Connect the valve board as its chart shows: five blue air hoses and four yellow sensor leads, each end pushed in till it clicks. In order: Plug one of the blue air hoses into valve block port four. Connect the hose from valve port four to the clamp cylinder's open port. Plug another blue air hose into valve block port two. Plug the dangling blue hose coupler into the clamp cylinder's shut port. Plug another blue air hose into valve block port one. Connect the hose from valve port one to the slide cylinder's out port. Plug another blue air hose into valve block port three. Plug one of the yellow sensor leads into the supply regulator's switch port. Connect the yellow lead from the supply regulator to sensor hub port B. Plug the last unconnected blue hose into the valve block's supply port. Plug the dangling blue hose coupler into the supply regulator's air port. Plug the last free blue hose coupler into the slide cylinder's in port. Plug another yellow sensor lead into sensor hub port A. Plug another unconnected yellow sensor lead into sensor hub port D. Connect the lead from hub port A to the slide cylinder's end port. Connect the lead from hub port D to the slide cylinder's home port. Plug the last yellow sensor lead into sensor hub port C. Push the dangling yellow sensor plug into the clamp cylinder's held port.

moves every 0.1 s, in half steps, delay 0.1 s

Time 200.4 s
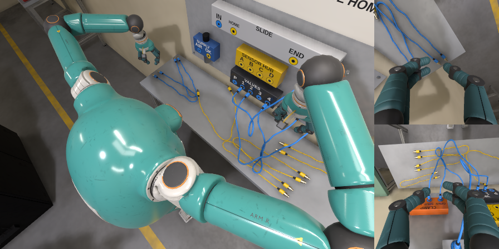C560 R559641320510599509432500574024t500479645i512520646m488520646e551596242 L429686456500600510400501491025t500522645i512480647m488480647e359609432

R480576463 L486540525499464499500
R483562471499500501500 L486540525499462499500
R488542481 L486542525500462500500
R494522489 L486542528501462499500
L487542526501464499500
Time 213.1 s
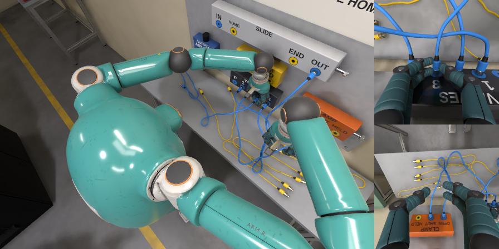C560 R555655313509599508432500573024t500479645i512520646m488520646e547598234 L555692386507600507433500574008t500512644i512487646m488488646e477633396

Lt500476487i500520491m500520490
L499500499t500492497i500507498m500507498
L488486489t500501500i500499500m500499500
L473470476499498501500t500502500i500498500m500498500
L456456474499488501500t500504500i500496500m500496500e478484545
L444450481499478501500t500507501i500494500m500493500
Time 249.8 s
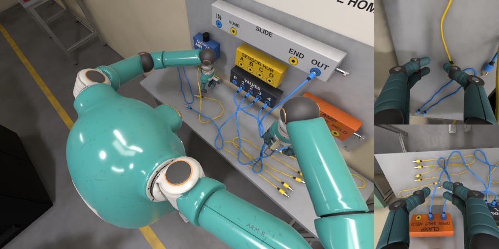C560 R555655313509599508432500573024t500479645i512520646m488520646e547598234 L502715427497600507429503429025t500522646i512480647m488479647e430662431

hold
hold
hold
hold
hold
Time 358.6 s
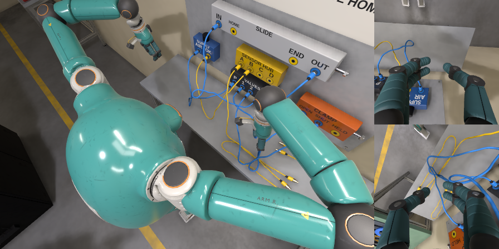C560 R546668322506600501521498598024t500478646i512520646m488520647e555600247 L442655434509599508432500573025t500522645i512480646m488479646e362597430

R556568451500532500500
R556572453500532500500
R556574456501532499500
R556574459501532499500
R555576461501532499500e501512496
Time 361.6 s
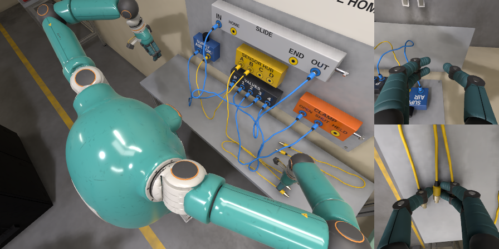C560 R576724301505600498578497562013t500484645i512514647m488515647e558618247 L442655434509599508432500573025t500522645i512480646m488479646e362597430

Rt500511496i500492497m500490497
Rt500519492i500488495m500485494
R499510499t500519491i500486494m500485494
R500504500
R501498499
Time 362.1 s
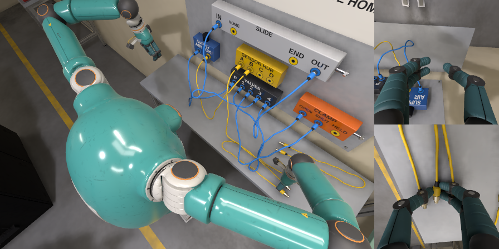C560 R576724301505600498578497562009t500486644i512513646m488513646e558618247 L442655434509599508432500573025t500522645i512480646m488479646e362597430

R501490499
R500478500t500515494i500489496m500488495
R500470500t500512495i500491497m500490496e496480496
R500470500
R500472500
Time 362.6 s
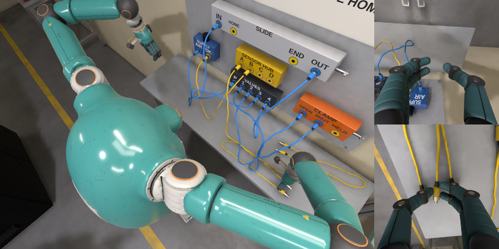C560 R576718301505600498578497562009t500486645i512513646m488513646e557614245 L442655434509599508432500573025t500522645i512480646m488479646e362597430

R500480500
hold
hold
hold
hold
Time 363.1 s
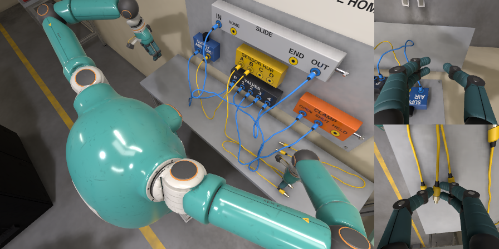C560 R576716301505600498578497562009t500486645i512513646m488513646e557613244 L442655434509599508431500573025t500522645i512480646m488479646e362597430

R490482499499492499500t500514494i500490496m500489496
R477462498499484499500t500515493i500489495m500488495
R470448497500474500500
R467442497499468501500i500489496
R467440497499464501500
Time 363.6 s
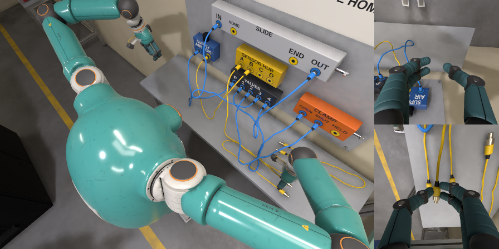C560 R570706300506600499566497575009t500486645i512513646m488512646e553608239 L442655434509599508432500573025t500522645i512480646m488479646e362597430

R466440499499462501500t500516493i500488496m500487495
R466440499499464501500t500515493i500489496m500488495
R466440499499464501500t500516493m500487495
R466442499499462501500t500515493m500488495
R466442502499462501500t500516493i500488495m500487495
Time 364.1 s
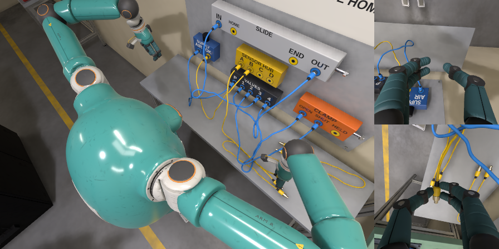C560 R560689300506600500536498593009t500486645i512513646m488512646e547602232 L442655434509599508432500573025t500522645i512480646m488479646e362597430

R465444506499464501500t500515493i500489495m500488495
R461446510499464501500
R460450517499464499500
R457454523499464499500i500489496
R456458530499464501500
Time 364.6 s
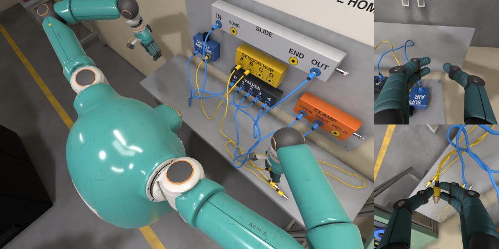C560 R550675304507600501502499600009t500486645i512513646m488512646e545599231 L442655434509599508432500573025t500522645i512480646m488479646e362597430

R455462537499464501500
R455468543499464501500
R455474546500462500500
R458478549500462500500e530490557
R459480551500464500500e530486565
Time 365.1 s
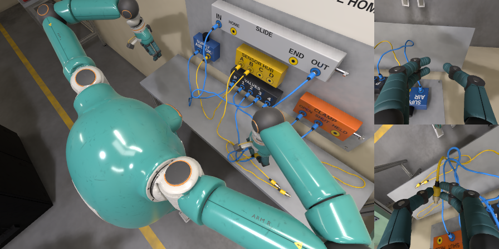C560 R538667315506600502467500595009t500486645i512513646m488512646e552598242 L442655434509599508432500573025t500522645i512480646m488479646e362597430

R457482550499464501500
R456486549499464501500
R459476551501464499500
R457480553500464500500
R452480559500466500500
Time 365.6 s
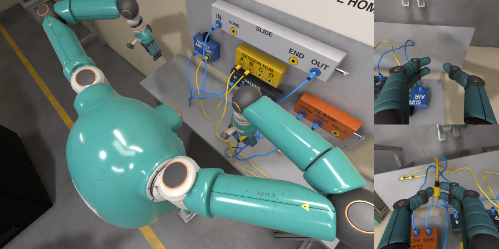C560 R528662328506600504440501580009t500486645i512513646m488512646e558596258 L442655434509599508432500573025t500522645i512480646m488479646e362597430

R444476565501470501500
R444474568501482501500
R442474569500492500500e489474604
R450476573500496500500
R463476577
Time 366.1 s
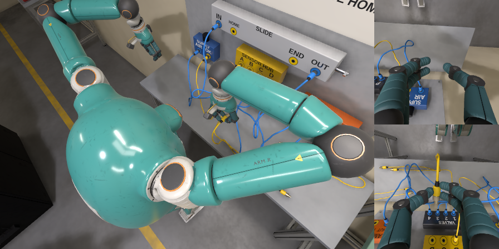C560 R512654348506600505426501567009t500486645i512513646m488512646e558591290 L442655434509599508431500573025t500522645i512480646m488479646e362597430

R496482575
R532486572
R561496558
R580504540
R589508530e511516483
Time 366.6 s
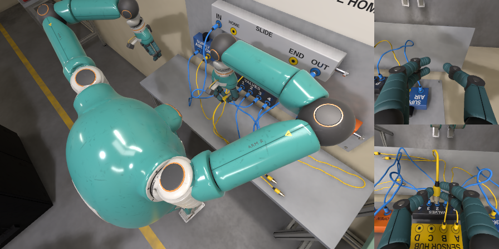C560 R522652365505600504426501567009t500486645i512513646m488512646e557593298 L442655434509599508432500573025t500522645i512480646m488479646e362597430

R589508527e508512485
R589508527
R588510528
R584512530
R574514532t500516493i500488495m500487495
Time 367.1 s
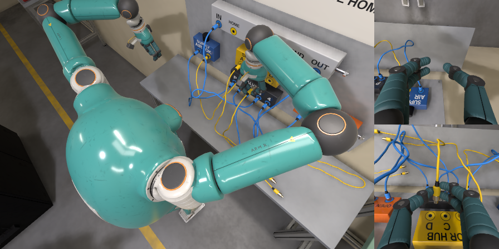C560 R546654372504600505426500567009t500486645i512513646m488512646e559598297 L442655434509599508432500573025t500522645i512480646m488479646e362597430

R552516529t500515493i500489495m500488495
R531514523t500517492i500487495m500486494
R516508515t500516493i500488496m500487495
R507502507t500515493i500489496m500488495
hold
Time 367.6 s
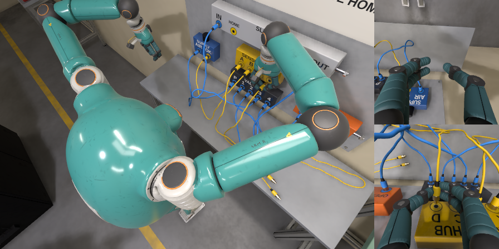C560 R554657378505600505426500567009t500486645i512513646m488512646e559601301 L442655434509599508432500573025t500522645i512480646m488479646e362597430

hold
hold
R505502507
R510504512499498499500
R512504511
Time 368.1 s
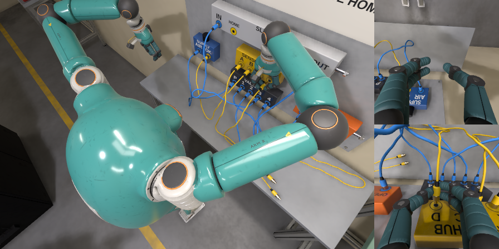C560 R555657379505600505426501567009t500486645i512513646m488512646e559602302 L442655434509599508432500573025t500522645i512480646m488479646e362597430

R510502509
R506504508
R506504508
R507502507e497496506
R507500507e497494503
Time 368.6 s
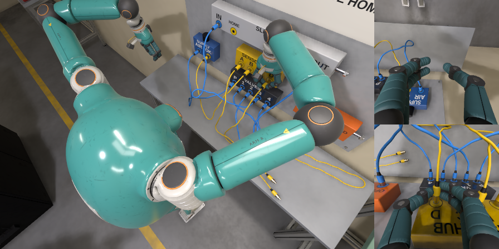C560 R557658381505600504425501566009t500486645i512513646m488512646e559602304 L442655434509599508432500573025t500522645i512480646m488479646e362597430

R507500507t500517492i500487494m500486494
Rt500519491i500485494m500485494
Rt500521489i500484492m500483492
hold
Ri500484493
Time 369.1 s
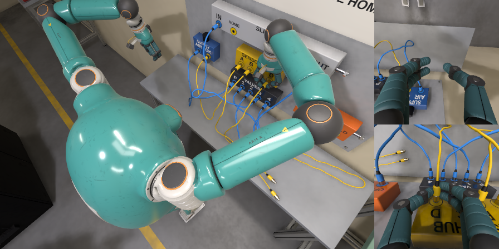C560 R558658381505600504425501566008t500487645i512513646m488512646e558602305 L442655434509599508432500573025t500522645i512480646m488479646e362597430

hold
hold
hold
hold
R506500505t500529482i500477488m500476488
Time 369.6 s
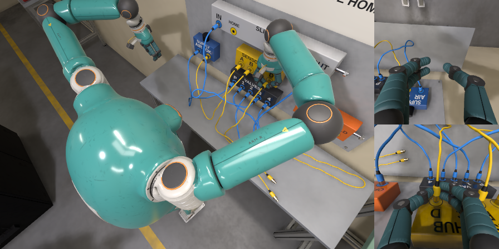C560 R558658381505600504425501566008t500487644i512513646m488512646e558602305 L442655434509599508432500573025t500522645i512480646m488479646e362597430

R510502507t500531480i500475487m500475487
R515502511t500532480i500474487m500474487
R519502515t500531481
R522502517m500474486
R522504517
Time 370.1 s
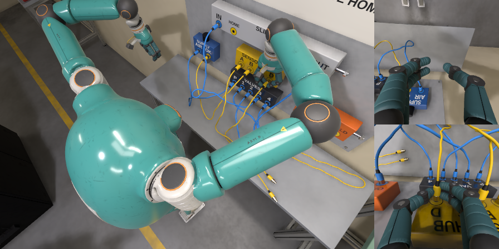C560 R559658382505600504425501566007t500488644i512513646m488512646e558602306 L442655433509599509432500573025t500522645i512480646m488479646e362597430

R521504516t500531480
R521504516
hold
R519504515
R515504511
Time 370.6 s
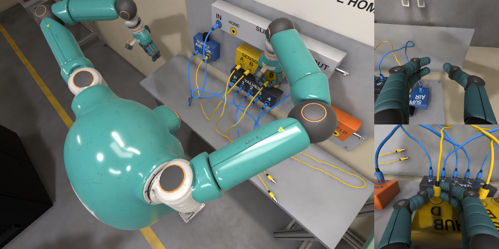C560 R559658382505600504425501566007t500488644i512513646m488512646e558603307 L441655432509599509432500573025t500522645i512480646m488479646e362597430

R509502505
R504502501
R500502500
R500500500
hold
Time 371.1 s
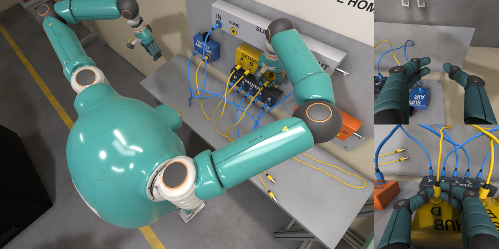C560 R559658382505600504425501566007t500488644i512513646m488512646e559602305 L442655434509599508431500573025t500522645i512480646m488479646e362597430

hold
R500502500t500527485i500478489m500477489
Rt500518491i500485493m500484493
R501502501t500507497i500495498m500494498
R500500500t500499500i500501500m500501500
R490486491t500498500i500502500m500502500
R476468476500502500500t500497500i500503500m500503500
R458454459501512501500t500496500i500504500m500504500
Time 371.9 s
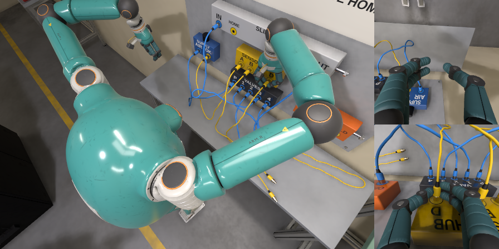C560 R558657381506600504425501567011t500486644i512514646m488514646e558602304 L442655434509599508431500573025t500522645i512480646m488479646e362597430

R445454447501522501500t500495500i500505500m500506500e501462457
R442468442499530501500t500496501
R445482439499536501500t500497501
R453498433500538503500t500498501
R464508427500538503500i500501500
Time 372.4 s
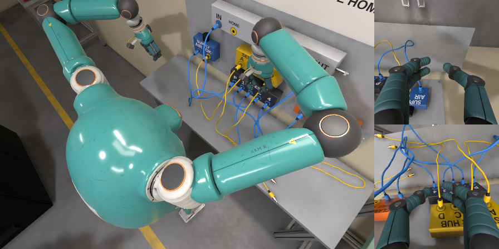C560 R543648366506600504444500583022t500480645i512520646m488520646e559593290 L442655434509599508432500573025t500522645i512480646m488479646e362597430

R474518422500538503500t500499500
R484524423499538501500e503496435
R494530424499538501500t500499500e500498432
R501534425500538503500
R508542426500538503500
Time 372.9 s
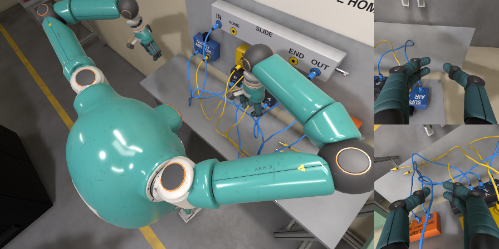C560 R538654345506600502477499597024t500479645i512520646m488520646e559593271 L442655434509599508432500573025t500522645i512480646m488479646e362597430

R515544430499536501500
R522546434499538501500
R525548437500538500500
R528552439501538501500
R531554442501538501500
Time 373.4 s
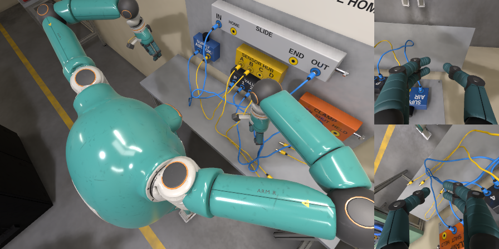C560 R542666327505600501513499599024t500479645i512520646m488520646e557598253 L442655434509599508432500573025t500522645i512480646m488479646e362597430

R534558447500536500500
R535560453500536500500
R535562459500538500500
R535564462501538499500
R535568464501536499500
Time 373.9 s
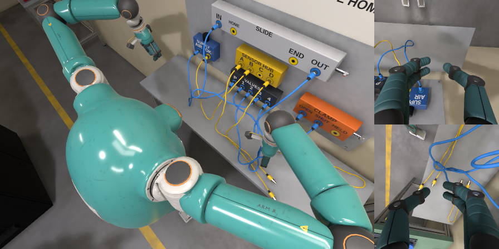C560 R552683314505600500547498588024t500479645i512520646m488520646e553603242 L442655434509599508432500573025t500522645i512480646m488479646e362597430

R537570469501536501500
R533572476501538501500
R533576481501538499500e510518512
R529580492501530499500
R525580499501522499500
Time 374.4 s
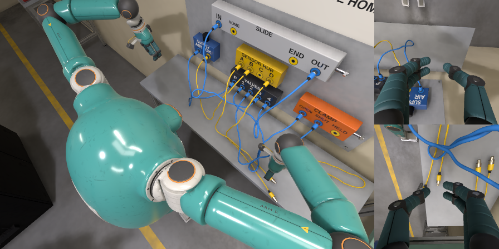C560 R561703306504600499574498567024t500479645i512520646m488520646e555608243 L442655434509599508432500573025t500522645i512480646m488479646e362597430

R517564499501512499500
R508546500
R504524501
R501510501500500500500
hold
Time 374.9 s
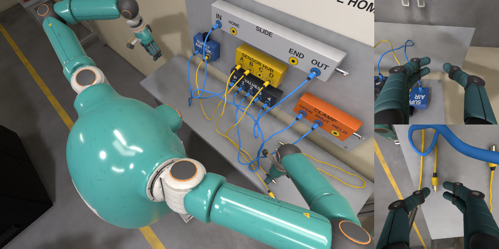C560 R564716307504600499579497561024t500479645i512520646m488520646e558614247 L442655434509599508432500573025t500522645i512480646m488479646e362597430

hold
R496500478500508500500
R494500456500516500500
R490500442500522500500
R490500440500524500500
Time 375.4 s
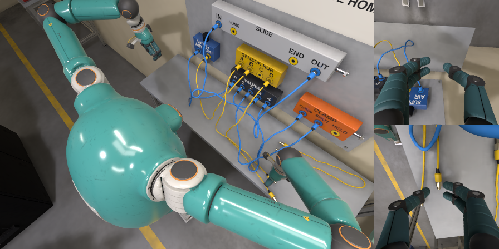C560 R563716301504600499584497555024t500479645i512520646m488520646e555612241 L442655434509599508432500573025t500522645i512480646m488479646e362597430

R492500447500520500500
R495500458500516500500
R496500475
R498500490
R500500497
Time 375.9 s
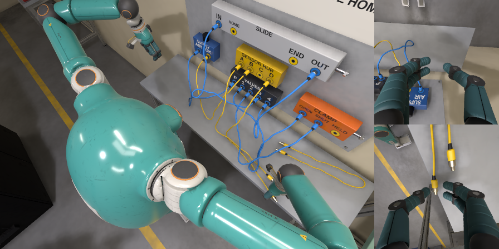C560 R561716290504600499591497542024t500479645i512520646m488520646e550609234 L442655434509599508432500573025t500522645i512480646m488479646e362597430

R501500499500502500500
hold
hold
R499512501500494500500
R497526503500490500500
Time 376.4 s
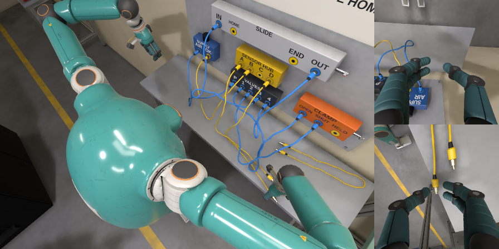C560 R561716289504600499591497542024t500479645i512520646m488520646e551609235 L442655434509599508432500573025t500522645i512480646m488479646e362597430

R496532502
R497530500500498500500
R500524500500498500500
R500518500
R500510500
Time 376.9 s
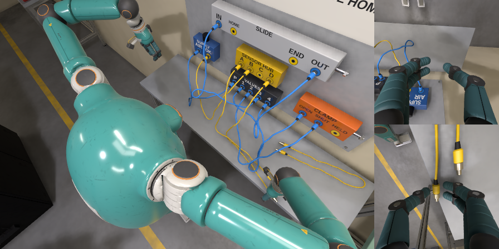C560 R561723290504600499589497546024t500479645i512520646m488520646e553613237 L442655434509599508432500573025t500522645i512480646m488479646e362597430

R500504500
R500502500
Rt500504500i500497500m500496500
Ri500496500
Rt500504500m500496500
Rt500504500i500496500m500496500
